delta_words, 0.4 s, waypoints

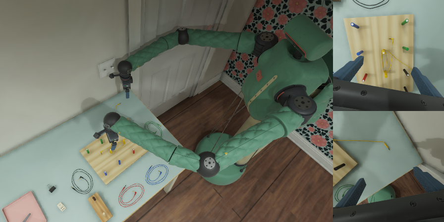R -135 1165 936, 0 100 0, -28 0 96, 110. L -186 1144 551, -16 99 -1, -44 -6 90, 110. Camera 1328, 10 82 56, 99 -12 0

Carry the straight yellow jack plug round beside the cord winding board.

R left 1 down 1 tipaway 0 L left 1 down 2 tipaway 0
